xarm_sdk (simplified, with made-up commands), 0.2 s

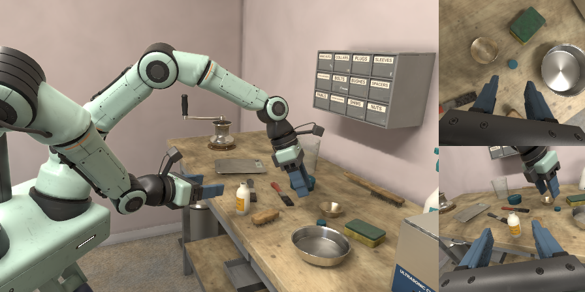R 298 247 129, 36 91 -21, 93 -38 -2, 67. L 507 394 102, 43 3 -90, 7 -100 0, 46. Camera 642 -425 467, -40 86 -30, 91 42 0
right.set_servo_cartesian([297.8, 246.7, 129.5, -175.1, -77.9, 63.2])
right.set_gripper_position(606)
left.set_servo_cartesian([506.6, 394.4, 101.5, 179.9, -25.5, 4.1])
left.set_gripper_position(413)

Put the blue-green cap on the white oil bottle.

right.set_servo_cartesian([310.3, 300.2, 88.6, -179.0, -76.6, 63.0])
left.set_servo_cartesian([533.5, 395.8, 75.4, 180.2, -26.0, 1.0])
